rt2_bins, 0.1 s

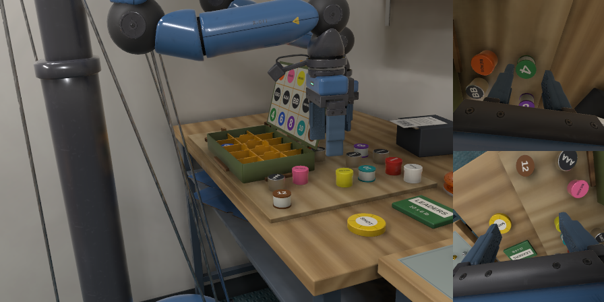R 315 -280 137, 0 0 -100, 22 97 0, 94. L 522 17 64, 0 0 -100, 100 1 0, 46. Base. Camera -80 -958 376, 27 91 -31, 95 -31 -6

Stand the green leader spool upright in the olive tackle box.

0 128 128 128 128 128 128 0 128 128 126 128 128 128 129 128 128 128
